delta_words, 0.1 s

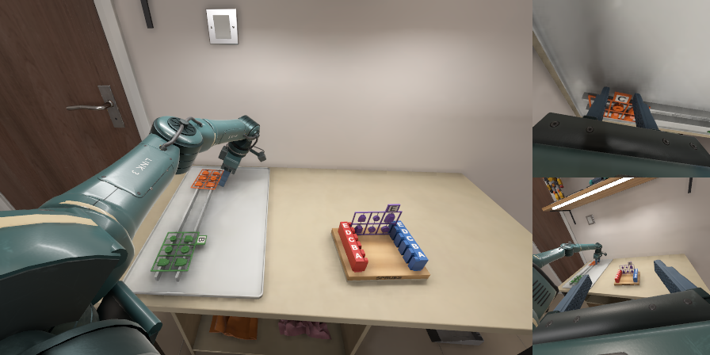R 392 140 -55, -26 7 96, 97 -1 26, 110. L -147 456 647, -43 90 4, -11 -1 -99, 41. Base. Head 35 35. Camera 483, 0 57 82, 100 0 0

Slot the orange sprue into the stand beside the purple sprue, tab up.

R right 0 L left 2 down 3 tipaway 0 B500500500 E499500
